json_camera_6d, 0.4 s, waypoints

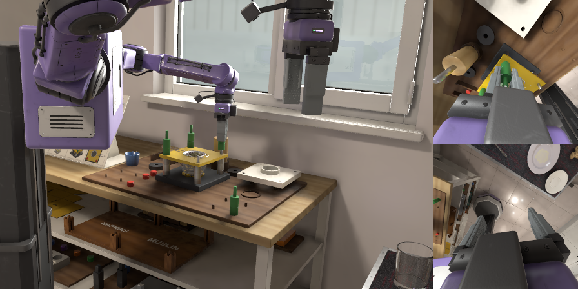R 133 -68 692, -4 97 24, 12 24 -96, 94. L 19 -26 1535, -5 97 24, -16 23 -96, 23. Base. Camera 515, 4 -97 -24
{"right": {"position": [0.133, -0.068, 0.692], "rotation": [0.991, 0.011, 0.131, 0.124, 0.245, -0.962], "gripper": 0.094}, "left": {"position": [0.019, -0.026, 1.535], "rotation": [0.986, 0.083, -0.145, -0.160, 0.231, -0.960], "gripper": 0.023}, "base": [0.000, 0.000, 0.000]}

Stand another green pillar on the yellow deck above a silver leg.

{"right": {"position": [0.133, -0.068, 0.692], "rotation": [0.991, 0.011, 0.131, 0.124, 0.245, -0.962], "gripper": 0.094}, "left": {"position": [0.018, -0.011, 1.539], "rotation": [0.986, 0.082, -0.145, -0.160, 0.231, -0.960], "gripper": 0.000}, "base": [0.000, 0.000, 0.000]}
